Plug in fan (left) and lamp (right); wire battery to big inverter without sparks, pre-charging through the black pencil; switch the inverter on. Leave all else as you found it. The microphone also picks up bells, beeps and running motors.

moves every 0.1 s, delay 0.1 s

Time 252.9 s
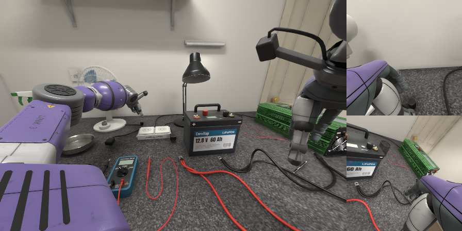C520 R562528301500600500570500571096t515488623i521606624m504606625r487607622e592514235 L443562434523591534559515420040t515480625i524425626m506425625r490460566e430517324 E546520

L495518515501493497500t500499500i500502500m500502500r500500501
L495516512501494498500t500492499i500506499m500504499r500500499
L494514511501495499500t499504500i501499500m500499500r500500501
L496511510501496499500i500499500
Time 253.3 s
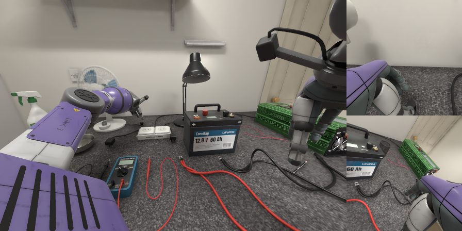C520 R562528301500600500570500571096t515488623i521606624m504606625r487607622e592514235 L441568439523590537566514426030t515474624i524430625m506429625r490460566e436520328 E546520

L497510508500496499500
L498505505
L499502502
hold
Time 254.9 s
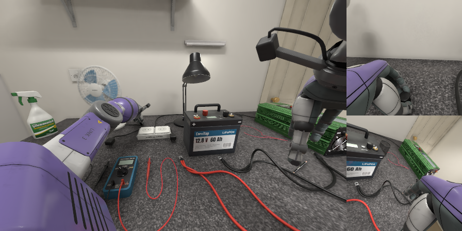C520 R562528301500600500570500571096t515488623i521606624m504606625r487607622e592514235 L441580443522589539569514429018t516468623i524435625m506434624r490460563e446530332 E546520

Lt501485495i499508498m500508497r500499499
Lt502477491i499512496m500511495r500500497
Lr500500497
Lt502478492i498511497m499512496r500500497
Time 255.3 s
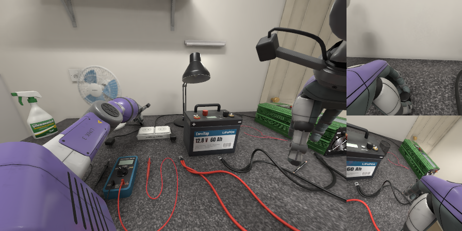C520 R562528301500600500570500571096t515488623i521606624m504606625r487607622e592514235 L441580443522589539569514429015t516466623i524437624m506436624r490460562e446530332 E546520

Li498511497
Lt502478491r500499497
Li498512496
hold
Lr500499498
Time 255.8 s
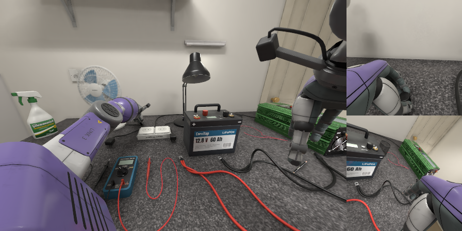C520 R562528301500600500570500571096t515488623i521606624m504606625r487607622e592514235 L441580443522589539569514429014t516466623i523437625m505436624r490459558e446530332 E546520

L500498500
L500488498
L500476495
L503464489500501500500
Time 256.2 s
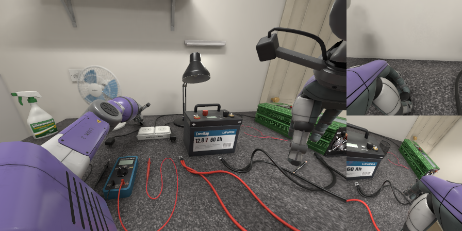C520 R562528301500600500570500571096t515488623i521606624m504606625r487607622e592514235 L441578443522589539569514429014t516466623i523437625m505436624r490458556e445528332 E546520

L506458482500503500500
R500500500 L511465472500506500500e456479479
L517474463500509500500e448495475
L521482459500511499500t501478491i499512496r499499499e451513477
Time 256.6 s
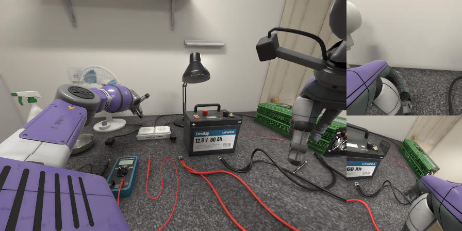C520 R562528301500600500570500571096t515488623i521606624m504606625r487607622e592514235 L444563435523589538566515426014t516466623i523437625m505436624r490458556e432517325 E546520

L523486457499513499500e457533480
L524488456499514500500
L527488455499514500500
L527487455500514500500e498561496
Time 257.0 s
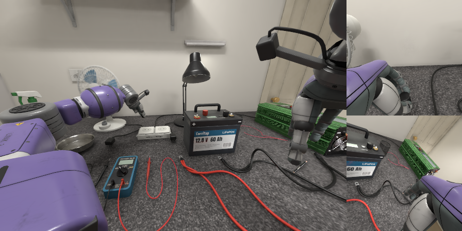C520 R562528301500600500570500571096t515488623i521606624m504606625r487607622e592514235 L456555415531589533550515414014t516466623i524437625m505436624r489457555e413539316 E546520

L523487455499513500500e501544494
L522488453499513500500e501530494
L523487454499513500500
L523490454499514500500
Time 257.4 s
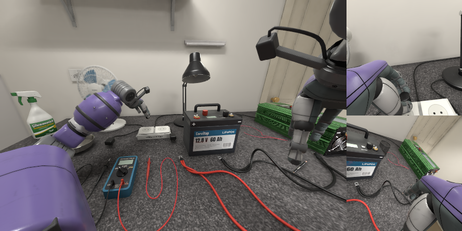C520 R562528301500600500570500571096t515488623i521606624m504606625r487607622e592514235 L465550398536589528535515408014t516466623i524437625m505436624r489457555e414552314 E546520

L524490454499516500500
L524496455498520500500
L523501457498523500500
L522506459499526500500
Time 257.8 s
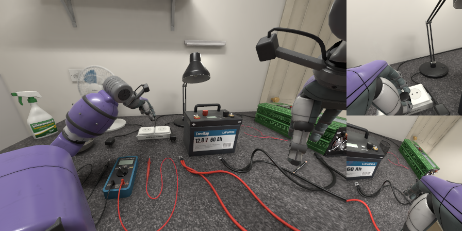C520 R562528301500600500570500571096t515488623i521606624m504606625r487607622e592514235 L476546379541589519513515402014t516466623i524437625m505436624r489457555e414558312 E546520

L521508462499527500500
L520510464499527500500
L520510463499527500500
L520510464499527500500t500478491m500512495
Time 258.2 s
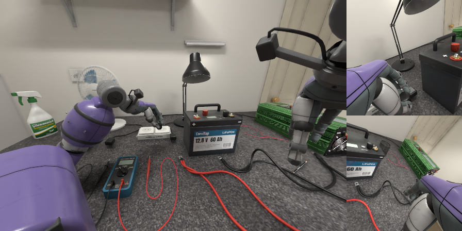C520 R562528301500600500570500571096t515488623i521606624m504606625r487607622e592514235 L486549362545589503477515404014t516466623i524437625m505436624r489457555e416566310 E546520

L520509465499527500500
L521510465499527500500
L521510464499526500500
L522512464499527500500
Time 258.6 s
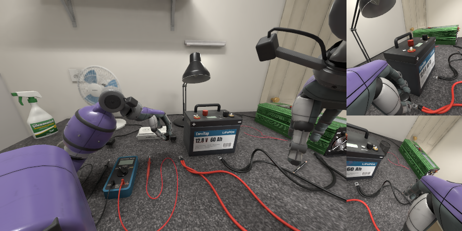C520 R562528301500600500570500571096t515488623i521606624m504606625r487607622e592514236 L495552347542590486442515420014t515466623i524438625m505436624r489457555e418570309 E546520

L498500504500499500500
L499500502500499500500
hold
hold
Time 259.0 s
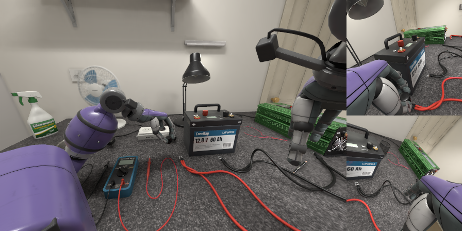C520 R562528301500600500570500571096t515488623i521606624m504606625r487607622e592515236 L496553344541590484438515423014t515466623i524438625m505436624r489457555e418570310 E546520

hold
hold
Le489490496
Le481482494
Le480479493
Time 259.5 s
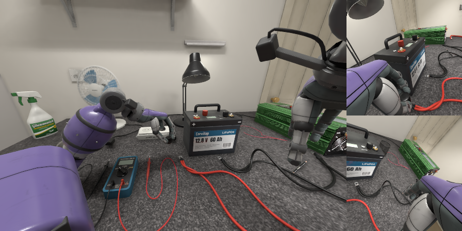C520 R562528301500600500570500571096t515488623i521606624m504606625r487607622e592515235 L496553344541590484438515423014t515466623i524438625m505436624r489457555e416568309 E546520

Le482480493
Le485481494
Le486481494
Le487482494
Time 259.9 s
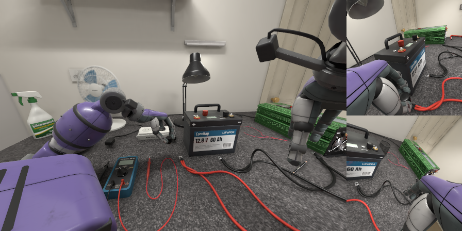C520 R562528301500600500570500571096t515488623i521606624m504606625r487607622e592515235 L496553344541590484438515423014t515466623i524438625m505436624r489457555e408560306 E546520

Le490483495
Le492484496
Le493485496
Le492485495
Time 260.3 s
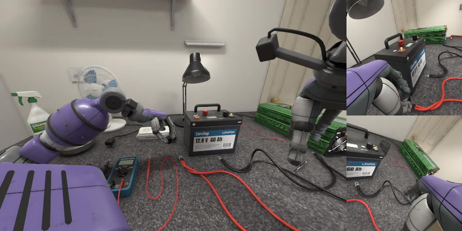C520 R562528301500600500570500571096t515488623i521606624m504606625r487607622e592514235 L496553344541590484438515423014t515466623i524438625m505436624r489457555e404552304 E546520

Le494485496
Le493486495
Le495486496
Le495487496
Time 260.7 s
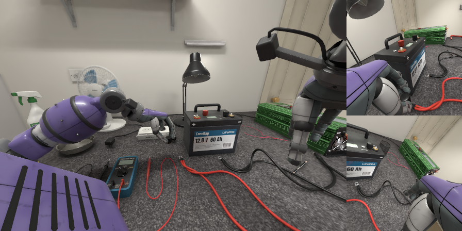C520 R562528301500600500570500571096t515488623i521606624m504606625r487607622e592515235 L496553344541590484438515423014t515466623i524438625m505436624r489457555e401546302 E546520

Le495487496
R500500500 Le495487496
Le496488497
hold
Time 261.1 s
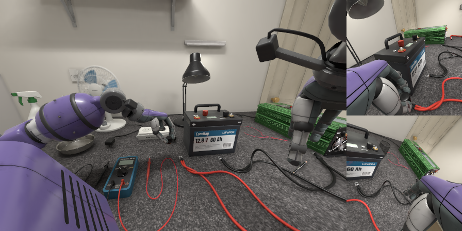C520 R562528301500600500570500571096t515488623i521606624m504606625r487607622e592514235 L496553344541590484438515423014t515466623i524438625m505436624r489457555e399539300 E546520

hold
hold
L503502495500504500500
L507504488500509500500
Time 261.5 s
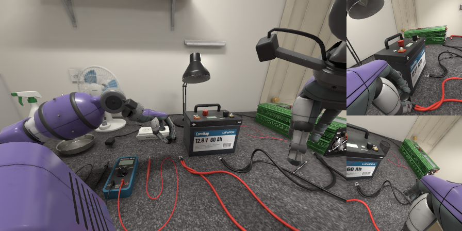C520 R562528301500600500570500571096t515488623i521606624m504606625r487607622e592514235 L496553344541590484437515423014t515466623i524438625m505436624r489457555e399539299 E546520

L512506481500513500500t501479492i498512496m501513494
L514507477500516500500
L515508475499518500500
L515508475499519500500
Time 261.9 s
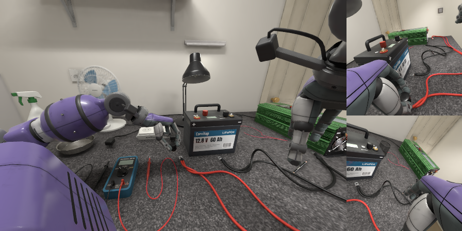C520 R562528301500600500570500571096t515488623i521606624m504606625r487607622e592514235 L502556334536590474421514441015t515467623i524438624m507436624r489457555e401539302 E546520

L515509476500518500500t502477491m499512495
L515508475500518500500
L515508475499518500500
L516508474499519500500
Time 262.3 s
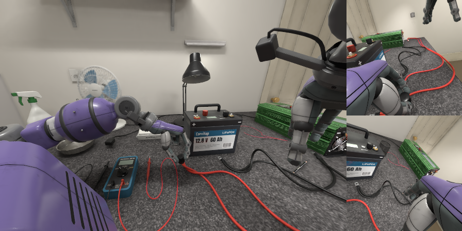C520 R562528301500600500570500571096t515488623i521606624m504606625r487607622e592514235 L508559325528590466409514461014t515467623i524438624m507436624r489457555e403538306 E546520

L516508475499518499500
L515508475500518499500
L515510474500518500500
L515513475500517500500
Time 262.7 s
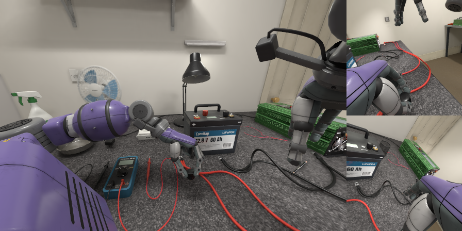C520 R562528301500600500570500571096t515488623i521606624m504606625r487607622e592514235 L514563314519589460402515487014t515467623i524438624m507436624r489457555e409536312 E546520

L512522480499514500500
L508531486499510500500
L504531494
L501526498500501500500
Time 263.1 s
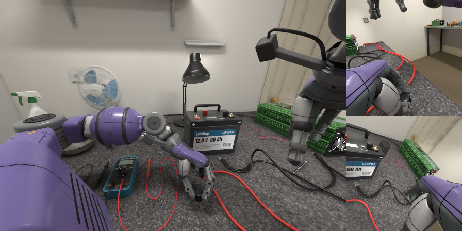C520 R562528301500600500570500571096t515488623i521606624m504606625r487607622e592514235 L518575306511589456401514505014t515467623i524438624m507436624r489457555e417535319 E546520

L500517500t503477491
L500510500
L500505501
L500503500
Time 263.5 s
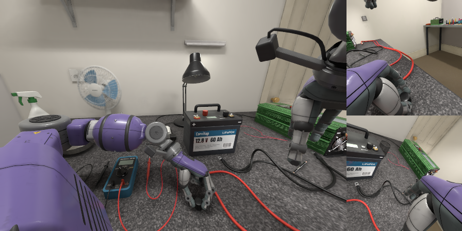C520 R562528301500600500570500571096t515488623i521606624m504606625r487607622e592514235 L519580306511589456401514505014t515467623i524438624m507436624r489457555e417535319 E546520

L500501500
Lt502482494i498508498m499509497
Lt501494498i499503499m500503499
Lt500501500i500500499m500499500
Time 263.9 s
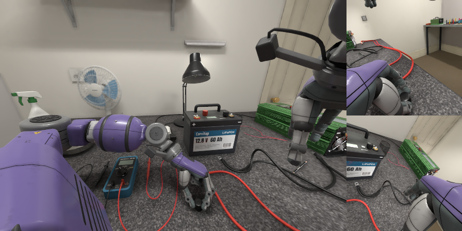C520 R562528301500600500570500571096t515488623i521606624m504606625r487607622e592514235 L519580306511589456401514505015t516467623i524438625m507436625r489457555e417535319 E546520

Lt500501500i500499500
Lt500501500i500498500m500498500
Lt500502500i500498500m500498500
Lt500507500i500494500m500494500r500501502
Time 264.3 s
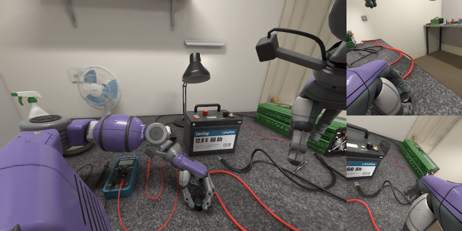C520 R562528301500600500570500571096t515488623i521606624m504606625r487607622e592514235 L519580306511589456401514505020t516470624i524435625m507434625r489457555e417535319 E546520

Lt500509500i500492500m500493500r500501505
Li500494501m500495501
Lt499504501m500499501r501501505
Lr501501505
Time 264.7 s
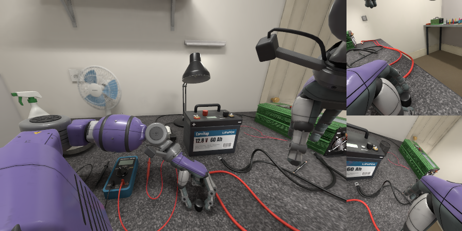C520 R562528301500600500570500571096t515488623i521606624m504606625r487607622e592514235 L519580306511589456401514505035t516478624i524428625m507427625r489458560e417535319 E546520

Lr500501505
Lr500501503
Lr500501502
L500499500
L500489500
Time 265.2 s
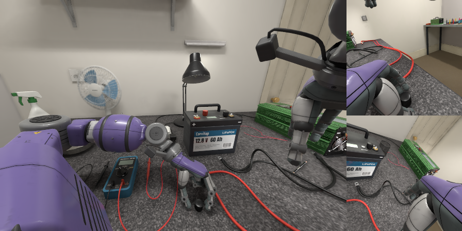C520 R562528301500600500570500571096t515488623i521606624m504606625r487607622e592514235 L519580306511589456401514505036t515479625i524428626m507428626r490460566e417535319 E546520

L499476501501500500500
L495467508505499500500
L490465516510498500500t500502500i500498500m499498500
L486471522514497499500t500507500i500492500m499492500
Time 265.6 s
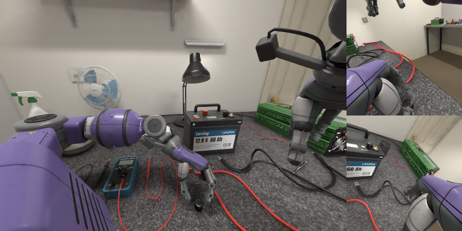C520 R562528301500600500570500571096t515488623i521606624m504606625r487607622e592514235 L518572307511590459401514505036t515479625i524428626m507428626r490460566e416534318 E546520

L484481525516497499500t500513500i500487500m500487500
L483487526517497500500t500514500i500486500m500485500
L483488526517496500500
L483488526517496499500
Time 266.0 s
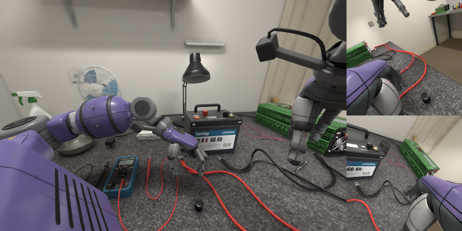C520 R562528301500600500570500571096t515488623i521606624m504606625r487607622e592514235 L511563318513597481401514503060t515491625i524415626m506415626r490460566e411535314 E546520

L483488527517496499500
L483488527517497500500
L483489527517497500500
L483489526517496500500
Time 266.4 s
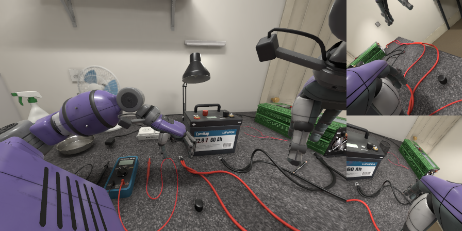C520 R562528301500600500570500571096t515488623i521606624m504606625r487607622e592514235 L503557332514599509401514501070t515495625i524411626m506411626r490460566e406538309 E546520

L484489526517496500500
L485490524516497500500
L487491522514497499500
L489492518512497499500e493502492
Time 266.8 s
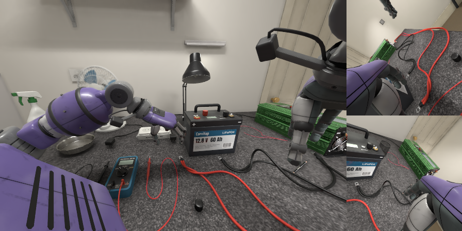C520 R562528301500600500570500571096t515488623i521606624m504606625r487607622e592514235 L495552343513594533401514499070t515495625i524411626m506411626r490460566e403541305 E546520

L492494513509498500500
L495498507505499500500
hold
L500500500
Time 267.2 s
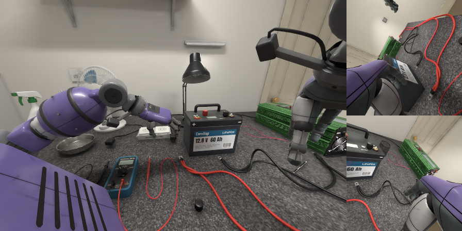C520 R562528301500600500570500571096t515488623i521606624m504606625r487607622e592514235 L492550348512589543401515498070t515495625i524411626m506411626r490460566e402541303 E546520

hold
L499500500500500501500t500504500i500496500m500497500
L491498502501499502500t500509500i500490500m500491500
L480496505502498503500t500514499i500487500m500486500
L469495507502496505500t501513498i499490499m500487499
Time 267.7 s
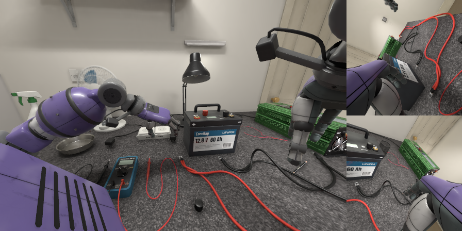C520 R562528301500600500570500571096t515488623i521606624m504606625r487607622e592514235 L491550349511589544401513498078t515500625i524406626m506407626r490460566e401542303 E546520

L461493509502495506500i500493498
L458492510503495507500i500497499m500497500
L459493510503495507500t500501500
L467495508502496506500
